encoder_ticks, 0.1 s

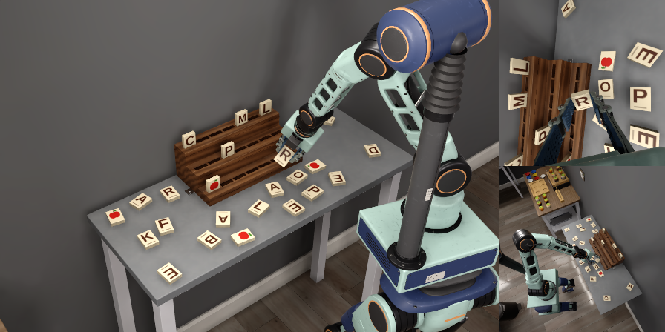R joints -81 27 -49 134 19 1 75, 451 210 107, 54 2 -84, -67 -59 -45, 39. Torso joints 383. Base. Camera -923 831 1245, 74 -27 -62, -34 -94 0
1128,2352,1492,3574,2260,2055,2903,39,383,0,0,2048

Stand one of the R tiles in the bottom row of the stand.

983,2446,1426,3551,2226,2017,2859,30,383,0,0,2048
